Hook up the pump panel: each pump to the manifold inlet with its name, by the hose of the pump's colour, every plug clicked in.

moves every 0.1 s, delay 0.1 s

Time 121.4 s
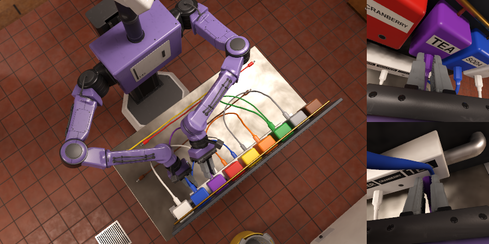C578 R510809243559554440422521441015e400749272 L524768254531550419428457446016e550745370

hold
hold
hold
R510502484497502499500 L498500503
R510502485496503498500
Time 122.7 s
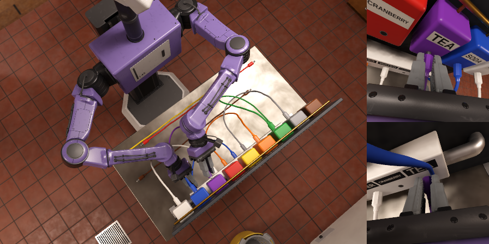C578 R510809243558552438421520443015e402750271 L523768255530551420428458445016e550744371

R510501483
hold
R510501483499500499500
hold
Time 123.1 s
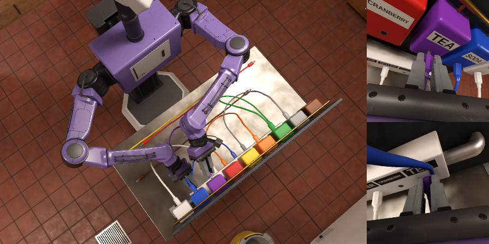C578 R510809243558553438421520442015e401749271 L523768256530552420428458445016e550744371

hold
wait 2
R511502482497502498500
R511502482496503497500
hold
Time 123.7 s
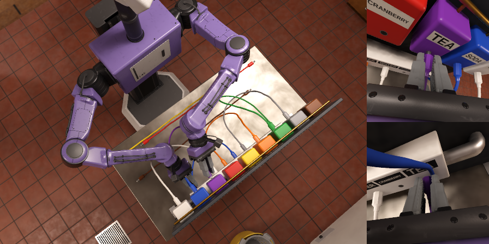C578 R510809243558553438421520443015e401749271 L523768256530552420428458445016e550744371

hold
hold
R511502482497502498500
hold
hold
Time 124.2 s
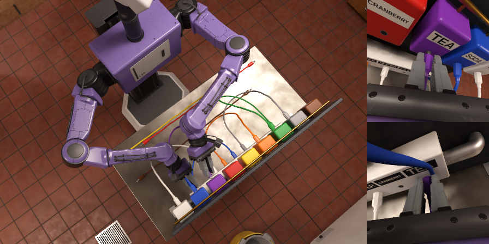C578 R510809243558552437420520443015e402750271 L523768256530552420428458445016e550744370

R504500491
R499499499498501499500
R497499501
hold
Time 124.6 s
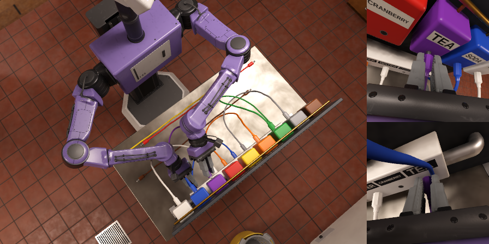C578 R510809243558551436420520443015e401750271 L523768256530552420428457446016e550744371

hold
hold
R498499501500501500500 L502500498
hold
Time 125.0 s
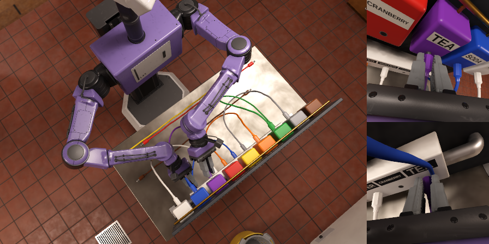C578 R510809243558550436420520443015e401750271 L523768255530552420428457446016e551744371

R498499502 L502500499
hold
hold
R494499506
R491499511
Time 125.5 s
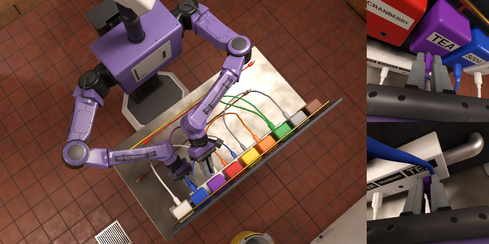C578 R510809243558550436420520444015e401750271 L523768255530552420428457446016e551744371

R489499513
hold
R492499510
R497499503
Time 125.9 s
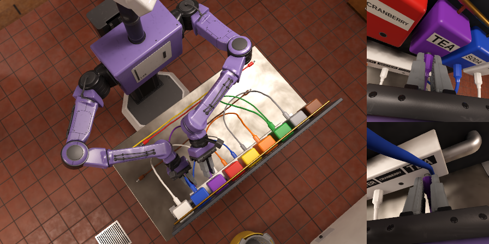C578 R508809246558550435420520444015e400750271 L523768255529552420428457446016e551744371

R504500493
R508501490
R507500491
hold
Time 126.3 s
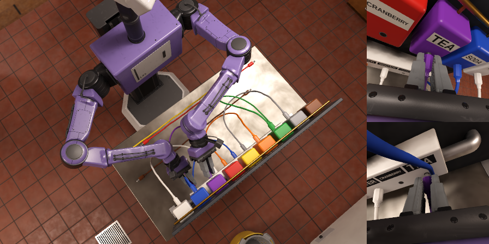C578 R509809245558551436420520444015e400749271 L523768255530551420428457446016e550744371

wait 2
R501500497
hold
R502500496
R505501491
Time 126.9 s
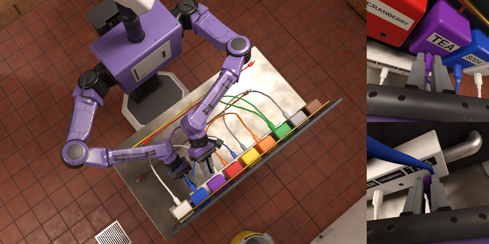C578 R509809244557551436420520444015e401749271 L523768255530551420428457446016e550744371

R509501485
R511502483498501499500 L500500500
R512502481
R511503482
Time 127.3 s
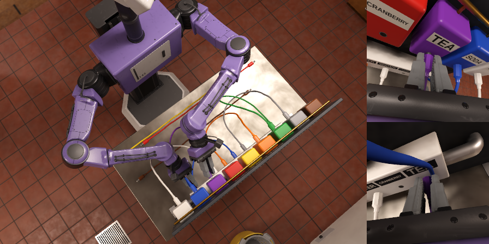C578 R510809243558551436420520444015e401749271 L523768255530551420428457446016e550744371

hold
R511502483 L502500498
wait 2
R511502484497500498500
R511502484496500497500
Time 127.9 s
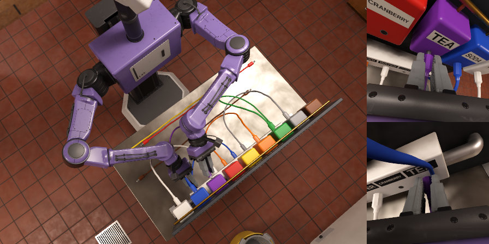C578 R510809243557551436419520444015e403750271 L523768256530552420428458445016e550744371

hold
hold
R511502484
R510502483 L502500497
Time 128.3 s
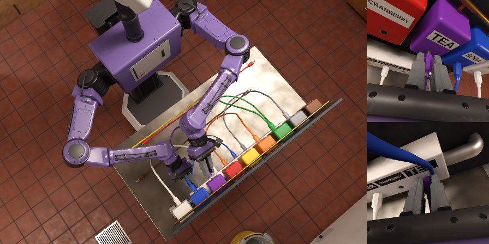C578 R510809243558549435420520444015e403750271 L523768256530552420428458445016e550744371

hold
hold
R511502483497501498500
R511502483497502497500
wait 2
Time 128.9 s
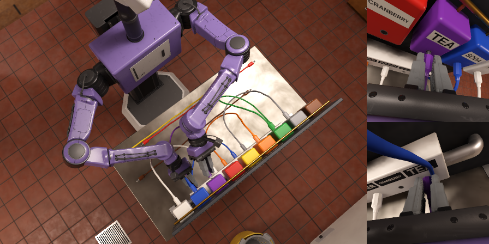C578 R510809243558548434420520444015e403750271 L523768256530552420428458445016e550744371

hold
hold
R511502482498500499500
R511502481498499499500
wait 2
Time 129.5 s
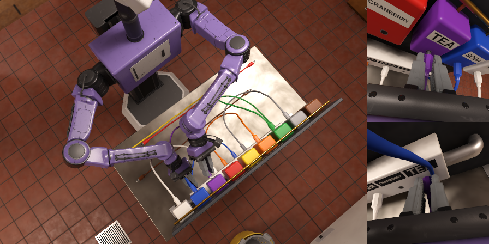C578 R510809243558548434420520443015e402751271 L523768256530552420428458445016e550744371

hold
hold
R504501491499499499500
R498500499
R497499501
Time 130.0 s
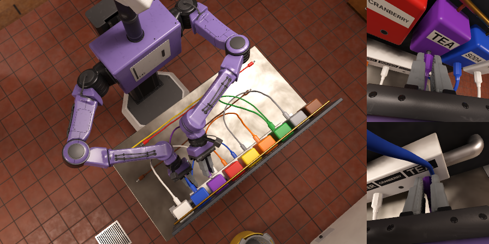C578 R510809243559547435420520443015e402751271 L523768256530552420428458445016e550744371

R497499502
hold
hold
R497499501 L502500497
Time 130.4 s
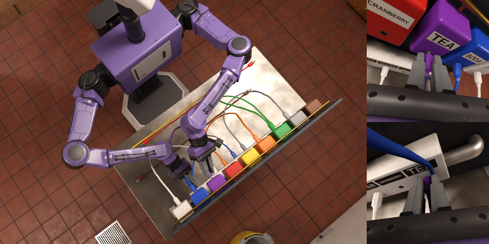C578 R510809243560546435421520442015e401751271 L523768256529552420428457446016e551744371

hold
R497499501
R497499502 L502500498
R494499506
R490499510
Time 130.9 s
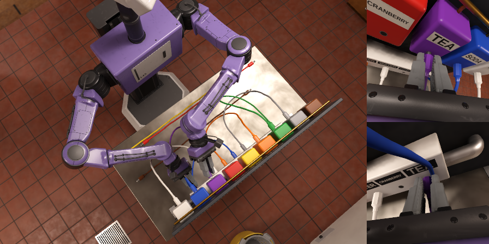C578 R510809243560546435421520442015e400751271 L523768255530552420428457446016e550744371

R489499512
R489499512501501501500
R492499508
R499499499
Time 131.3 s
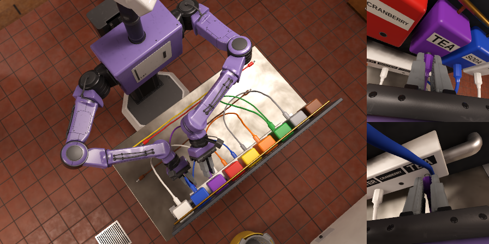C578 R508809245560546435421520442015e398751271 L523768255530552420428457446016e551744371

R506500493
R508500490
R508500491 L500500500
hold
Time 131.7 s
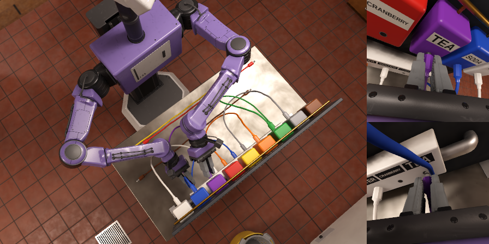C578 R507809246559548435420520443015e399750271 L523768255530552420428457445016e550744371

R508500491 L500500500
hold
hold
R505501496503496503500
R502502501507493506500
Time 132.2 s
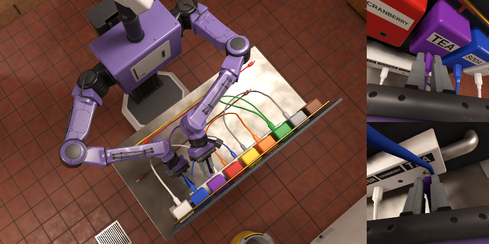C578 R508809246558549435420520443015e399750271 L523768255530551420428458445016e550744371

R501502503507493505500
R500502503505495503500
R498501503 L501500500
R499500501
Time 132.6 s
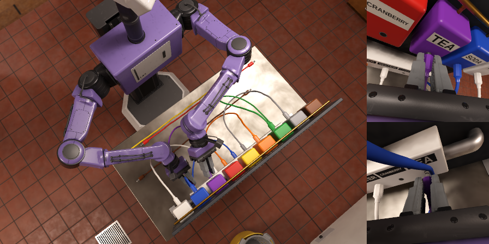C578 R508809246560555442423520440015e397749272 L523768255530551420428457446016e551744371

hold
hold
hold
R501500499
R502500498
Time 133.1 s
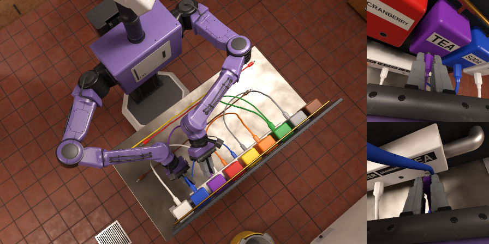C578 R508809246560556443423520439015e397749272 L523768255530551420428457446016e551744371

hold
R503500498
R502500498 L500500500
R502500497
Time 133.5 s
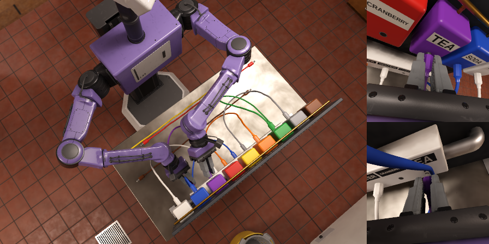C578 R508809246560556443423520439015e397749272 L523768255530551420428457446016e551744371

hold
hold
R502501498500501500500
hold
R502501497
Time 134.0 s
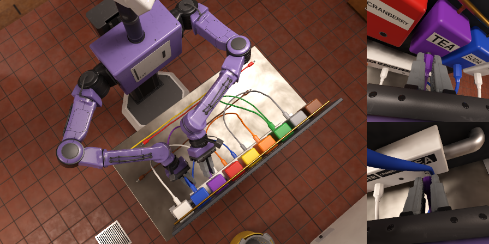C578 R508809246560556443423520439015e397749272 L523768255530551420428457446016e550744371

hold
R502502498
R502501498
hold
R502500497
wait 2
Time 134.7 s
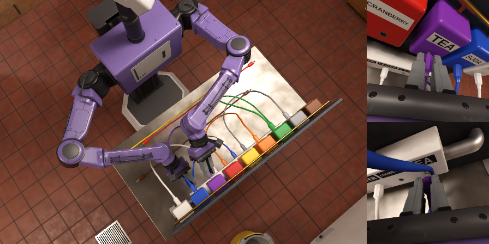C578 R508809246559556442423520440015e397748272 L523768255530551420428457446016e550744371

hold
R502500498
hold
R502500497
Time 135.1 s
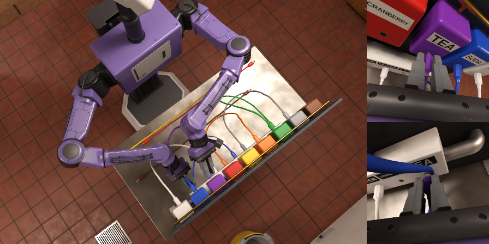C578 R509809245559556442423520440015e398748272 L523768255530551420428457446016e550744371

R502500497
R503500496
hold
R503500496500500501500
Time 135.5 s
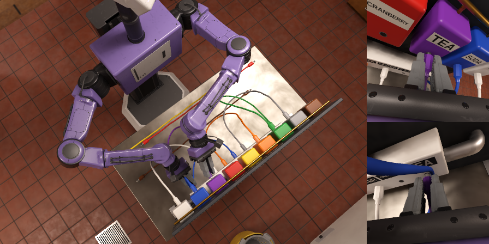C578 R509809245559556443423520440015e398748272 L523768255530551420428457446016e550744371

hold
hold
hold
R502501496500500500500
hold
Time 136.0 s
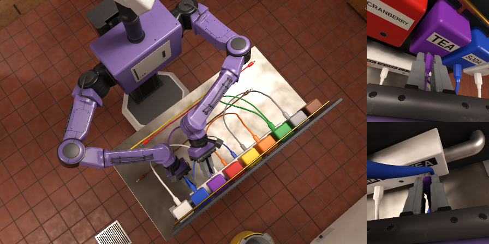C578 R509809245559557443423519440015e398748272 L523768255530551420428457446016e550744371

R502501497
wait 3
R500500500
L501500499
hold
hold
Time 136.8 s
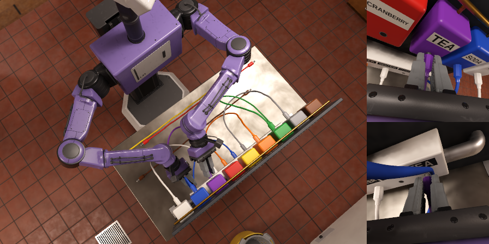C578 R509809245559557443423520440015e398748272 L523768255530551420428457446016e550744371

hold
R502500498
R506501492
R511502484499500499500
R514502481
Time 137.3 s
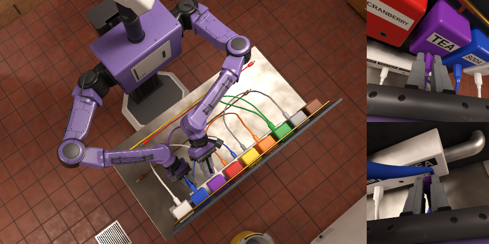C578 R509809245559557443423519440015e398748272 L523768255530552420428457446016e550744371

R514502480498500498500
R512502481
hold
R512502481 L502501498
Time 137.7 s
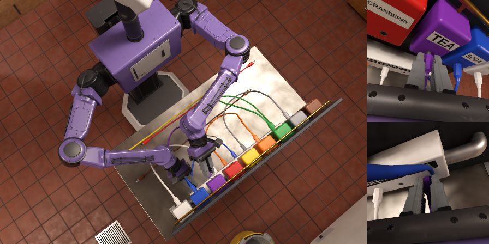C578 R510809244559558443423520439015e400748272 L523768255530552420428458445016e550744370

hold
hold
hold
R512502482497502497500
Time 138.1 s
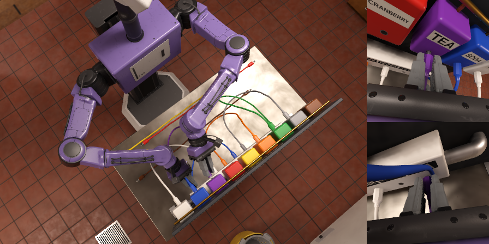C578 R510809244559558444423520439015e400748272 L523768256530552420428458446016e550745371

R511502483496503496500 L502501496
hold
hold
R511501483497501498500
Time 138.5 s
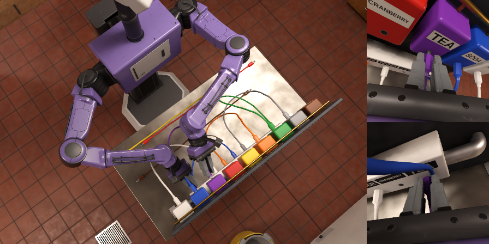C578 R510809243559556442422520440015e400749271 L523768256530552420428458446016e550744371

hold
hold
hold
R511501483497501498500
R511501483496502497500
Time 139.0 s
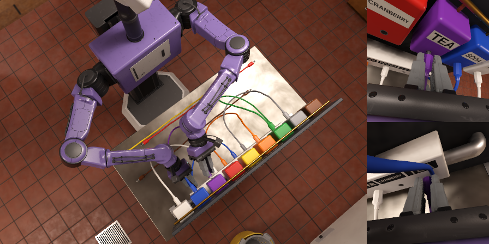C578 R510809243559555441422520441015e401749271 L523768256530552420428458445016e550744371

hold
hold
hold
hold
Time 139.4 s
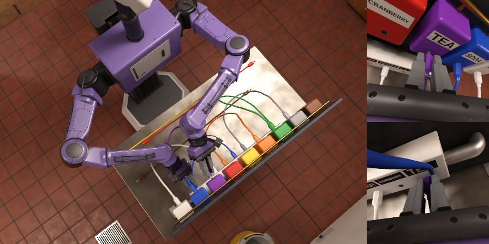C578 R510809243559553439421520442015e401749271 L523768256530552420428458445016e550744371

hold
R511502483497501497500
R511502483496502497500
hold
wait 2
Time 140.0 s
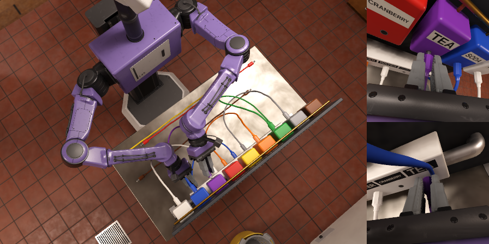C578 R510809243558552437421520442015e401750271 L523768256530552420428458445016e550744371

hold
R504500492
R498499500499500499500
R497499502
R497499502
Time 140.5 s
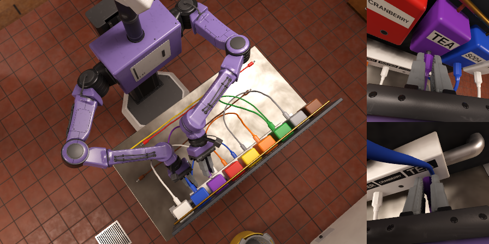C578 R510809243558551437421520443015e401750271 L523768256530552420428457445016e550744371

hold
R497499502
hold
hold
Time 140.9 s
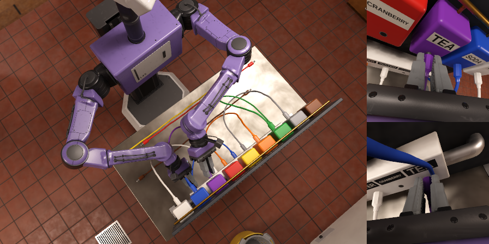C578 R510809243559550437421520442015e400750271 L523768255530552420428457446016e551744371

L506501493
L511501488
R498499502 L514502486499499499500
L515502485
